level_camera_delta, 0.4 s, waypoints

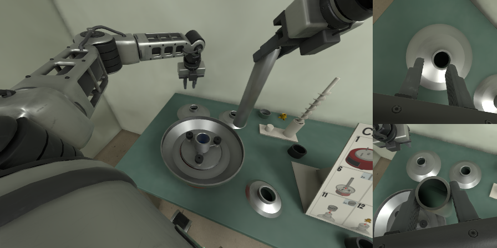R 196 94 328, -17 71 68, 97 0 24, 42. L 15 303 573, -5 94 34, 99 0 17, 32. Base. Head 35 45. Camera 493, 0 71 71, 100 0 0

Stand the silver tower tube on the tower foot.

R361483433501477501459 L500500500500500500500
